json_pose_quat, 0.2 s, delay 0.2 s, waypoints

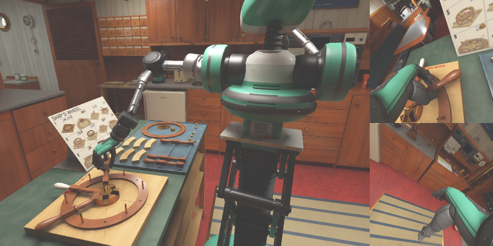R 596 14 471, 0 0 -100, 100 0 0, 96, tips 15 -12 123, 21 106 124, 4 106 125, -13 107 122, -28 104 102. L -299 569 90, -1 1 -100, 66 -75 -2, 14, tips 15 -31 124, 24 -60 125, 6 -61 126, -10 -43 56, -22 -42 51. Base. Camera -876 -70 558, 85 40 -34, 42 -91 -2
{"right": {"position": [0.596, 0.014, 0.471], "rotation": [0.001, -0.707, -0.707, 0.001], "gripper": 0.096, "thumb": [0.015, -0.012, 0.123], "index": [0.021, 0.106, 0.124], "middle": [0.004, 0.106, 0.125], "ring": [-0.013, 0.107, 0.122], "little": [-0.028, 0.104, 0.102]}, "left": {"position": [-0.299, 0.569, 0.090], "rotation": [0.008, -0.935, -0.355, 0.002], "gripper": 0.014, "thumb": [0.015, -0.031, 0.124], "index": [0.024, -0.060, 0.125], "middle": [0.006, -0.061, 0.126], "ring": [-0.010, -0.043, 0.056], "little": [-0.022, -0.042, 0.051]}, "base": [0.000, 0.000, 0.000]}

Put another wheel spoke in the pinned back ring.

{"right": {"rotation": [0.001, -0.708, -0.707, 0.000]}, "left": {"position": [-0.298, 0.571, 0.081], "rotation": [-0.003, -0.935, -0.355, 0.010], "gripper": 0.001, "thumb": [0.017, -0.050, 0.118], "index": [0.023, -0.051, 0.123], "middle": [0.006, -0.051, 0.122], "ring": [-0.011, -0.044, 0.055], "little": [-0.021, -0.041, 0.052]}}
